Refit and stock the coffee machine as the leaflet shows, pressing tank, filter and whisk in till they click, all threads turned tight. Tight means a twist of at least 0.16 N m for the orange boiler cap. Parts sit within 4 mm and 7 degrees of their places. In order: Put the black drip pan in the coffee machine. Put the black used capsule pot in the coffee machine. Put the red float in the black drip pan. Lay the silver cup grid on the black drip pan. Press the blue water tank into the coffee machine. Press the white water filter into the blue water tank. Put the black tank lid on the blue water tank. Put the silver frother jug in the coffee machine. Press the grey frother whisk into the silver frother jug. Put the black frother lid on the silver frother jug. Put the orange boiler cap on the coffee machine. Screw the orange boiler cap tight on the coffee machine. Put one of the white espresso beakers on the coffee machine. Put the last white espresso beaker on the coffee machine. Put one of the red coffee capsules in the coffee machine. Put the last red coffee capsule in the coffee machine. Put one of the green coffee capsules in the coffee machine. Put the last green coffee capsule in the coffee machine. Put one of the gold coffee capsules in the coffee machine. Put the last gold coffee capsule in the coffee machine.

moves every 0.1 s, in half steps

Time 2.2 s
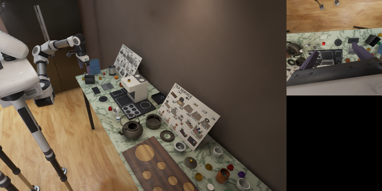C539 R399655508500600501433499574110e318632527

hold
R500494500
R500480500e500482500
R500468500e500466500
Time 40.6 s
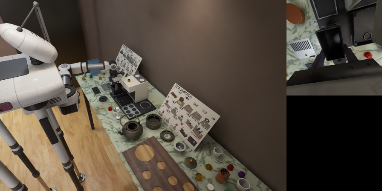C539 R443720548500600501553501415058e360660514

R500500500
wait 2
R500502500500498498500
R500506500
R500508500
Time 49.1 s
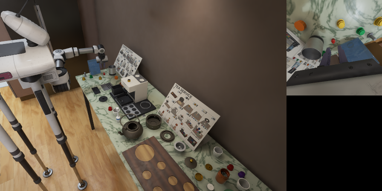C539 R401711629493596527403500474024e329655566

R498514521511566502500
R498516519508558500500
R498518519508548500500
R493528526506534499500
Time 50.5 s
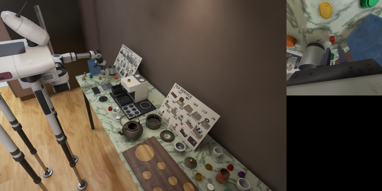C539 R399725639507593535402500521024e323665565

hold
R504518499
R506538501
R506546501498498500500
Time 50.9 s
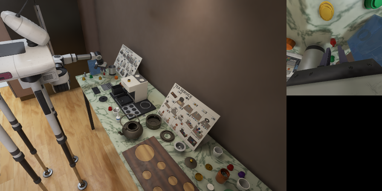C539 R400730639507594534402500521024e323667565

R502542500e503528503
R500530498
R500518500
hold
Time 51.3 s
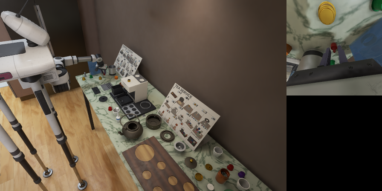C539 R400736639507594534402500520024e324671565

R500504500
hold
hold
R500500500500500500477
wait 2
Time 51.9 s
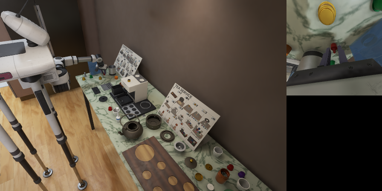C539 R400736639507594534402500520024e324671565

hold
hold
R500502500
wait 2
R500484500
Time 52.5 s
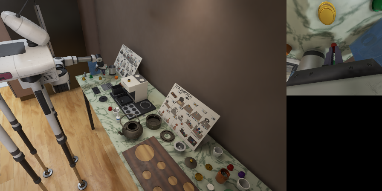C539 R400736639507594534402500520007e324671565

R501464496
R510444479
R520438459500502500500
R535440433500506500500
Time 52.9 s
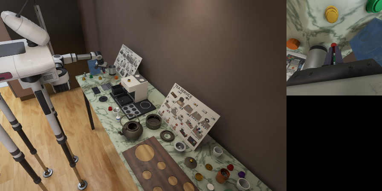C539 R402726635507594534402500521007e323665565

R545448415500510500500
R550456401500514500500
R553464394498518500500e497480497
R555470392498522500500
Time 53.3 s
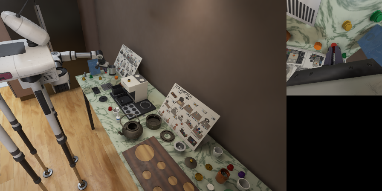C539 R412716614510594534405499530007e322659563

R556476392498524500500
R558480389498526500500
R558482387500528500500
R558482387500530500500
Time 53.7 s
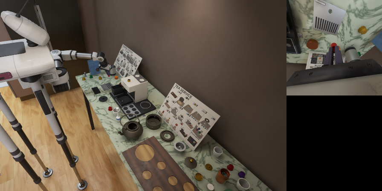C539 R424711591516594532412499547007e325655564

R558482389498530500500e538492514
R558484389498530500500
R556484390500528500500
R556484388500528500500
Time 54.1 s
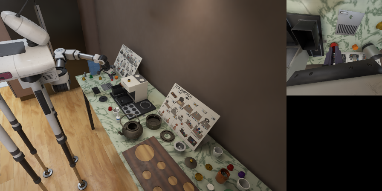C539 R436708567522594528424498565007e335652567

R556486388498528498500
R556492390498526500500
R556498390500522500500
R556508390500518500500
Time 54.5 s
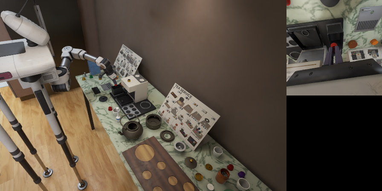C539 R448706544526594523438499578007e352648570

R553518394498516500500
R545530406498512500500e598510499
R537544425500508500500
R525556445
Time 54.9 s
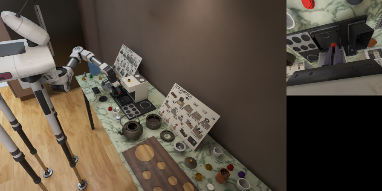C539 R458712524528594520445499583007e373649570

R517564464500502498500
R508558482
R503546493
R500530498
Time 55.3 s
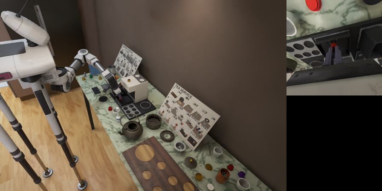C539 R461724519529594520446499584007e380654569

R500518498
R500508500
hold
hold
hold
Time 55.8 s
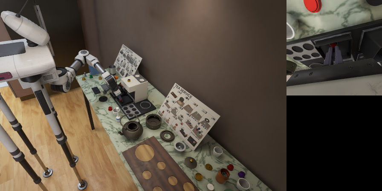C539 R461727519529594520446499584007e380656569

hold
R500502502
R502506502
R502508502
R502508500
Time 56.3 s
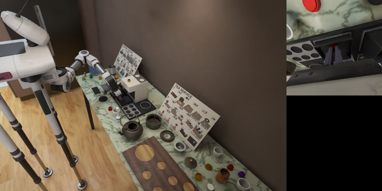C539 R461728519529594520446499584007e381656570

R500508500
R500508500
R500508500
R500510500
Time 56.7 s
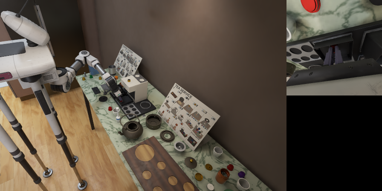C539 R461729519529594520446499584007e381657570

R500508500
hold
hold
R500502500498500500510
R500502500498500500509
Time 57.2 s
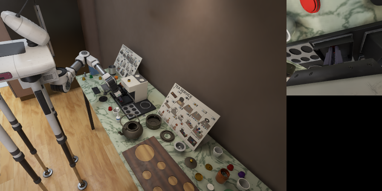C539 R461730519529594519446500584007e381658570

hold
hold
R500500500
hold
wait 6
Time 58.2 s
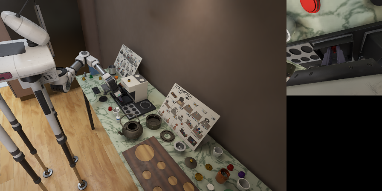C539 R461730519529594519446500584016e381658570

R495484497500500500527
R489470494
R477458487
R465456479e482478500
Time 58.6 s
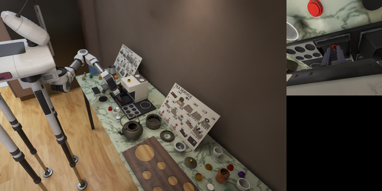C539 R457724517529594519446500584024e379655570

R456462477500500502500e478482503
R451472482498500502500
R447480503497500503500
R443488529497502505500
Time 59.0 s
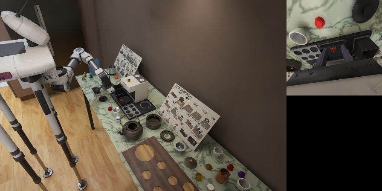C539 R447718516528594518446500584043e372651570

R439494558495502507500
R438498581493502508500
R436502594494502510500
R439504599494502511500e380520483
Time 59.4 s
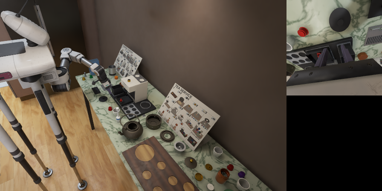C539 R433718533522597514447500585043e345653570

R442506600494502511500
R442508602494500510500
R442512602496500509500
R444518600495502507500
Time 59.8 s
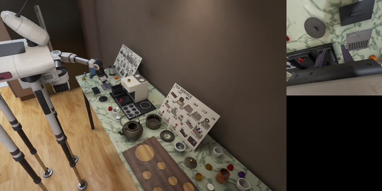C539 R421720554515598509448500585043e325657564

R451526588497502505500
R459530574499500504500
R474532549
R485532528
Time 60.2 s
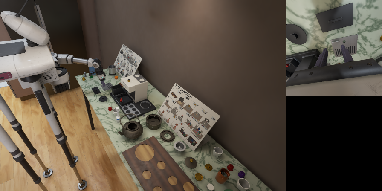C539 R413726568513599507448500586043e316660561

R494524511
R498514502
R500506500
hold
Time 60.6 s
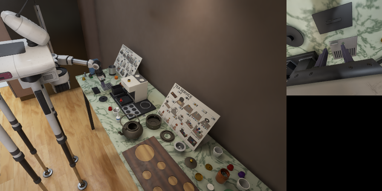C539 R412729569513599508448500586043e316662561

hold
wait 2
R502518500
R502536500
R500544500
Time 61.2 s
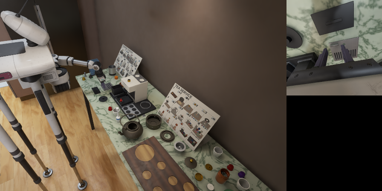C539 R413733569513599508448500586043e316664561

R500540500
R500528500
R500516500
R498506500
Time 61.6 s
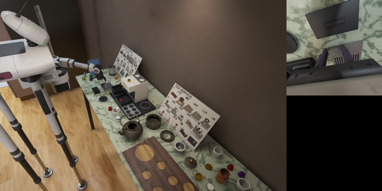C539 R413739569513599508448500586043e316667561

R498502500500502502500
hold
R500500500500500500500
R500500500500500500467
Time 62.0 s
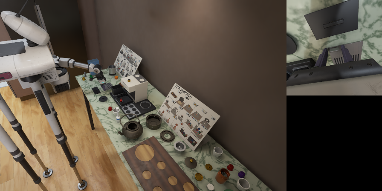C539 R412739569512599508449499586043e317667561

hold
hold
hold
hold
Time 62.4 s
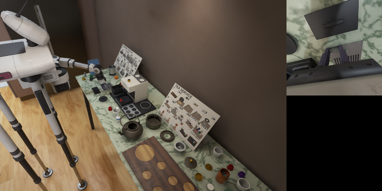C539 R413739569512599508449499586029e317667562

hold
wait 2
R500484500e498500498
R500462500
R501436496
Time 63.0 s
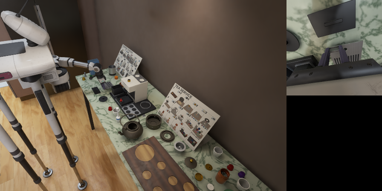C539 R412734569512599508449499586029e316666561

R505418487
R512410471
R517414453
R523428436500498500500
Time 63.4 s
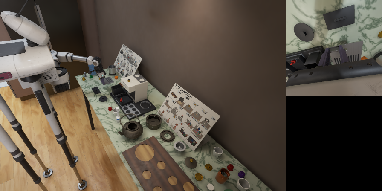C539 R415716561512599508449499586029e318656561

R530440420
R537456406
R541470395500498500500
R542484389
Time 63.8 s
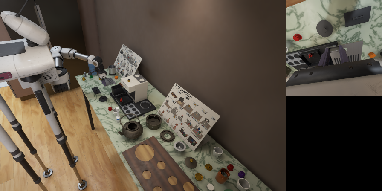C539 R423707541512599509447498585029e329647564

R541494387498498500500
R545502388
R548504389
R553508394500498500500e641500510
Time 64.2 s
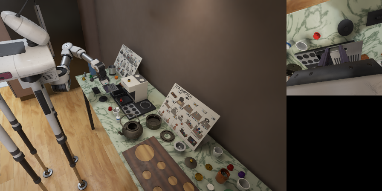C539 R432708520511599508447499585029e352640568

R559512401e646516505
R563518423e631512492
R565520449
R563524480
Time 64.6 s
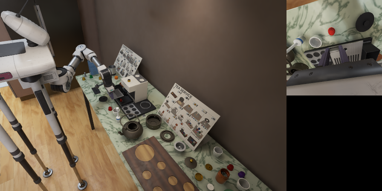C539 R446712502511599508446499584029e380643566

R563530509
R566536531
R564538539502498500500
R550536532
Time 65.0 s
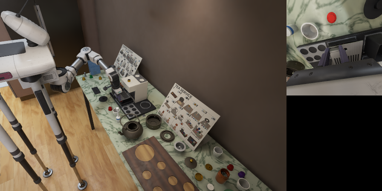C539 R458718507511599508446499584029e389647565

R531530522
R515520511
R505512505
R500506502
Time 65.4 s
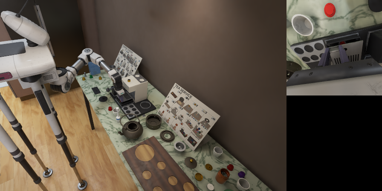C539 R463723510511599509445499584029e391650565

hold
R500500500
hold
R500500500
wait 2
R500500498500500498500
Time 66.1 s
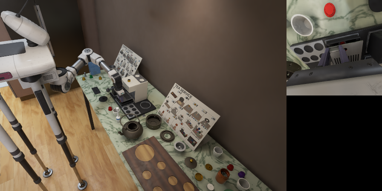C539 R463724510511599509445499584029e391650565

R501502496498502498500
R501504496
R502508498
R502510498
